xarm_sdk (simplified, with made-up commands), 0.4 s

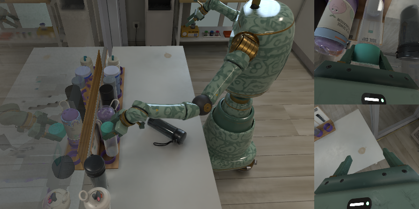R 479 -357 263, 69 12 -71, 17 -99 -1, 92. L 533 712 220, 69 20 -70, -28 96 0, 63. Base. Camera 91 1280 1074, 25 -67 -70, -93 -37 2
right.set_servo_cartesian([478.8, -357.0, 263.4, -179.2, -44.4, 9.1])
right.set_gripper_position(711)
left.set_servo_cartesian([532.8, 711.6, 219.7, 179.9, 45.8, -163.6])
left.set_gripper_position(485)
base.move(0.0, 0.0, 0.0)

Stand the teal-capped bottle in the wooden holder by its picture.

right.set_servo_cartesian([478.8, -357.2, 263.5, -179.2, -44.4, 9.1])
left.set_servo_cartesian([552.2, 719.2, 211.2, 179.3, 44.7, -164.1])
left.set_gripper_position(408)
base.move(0.0, 0.1, 0.0)
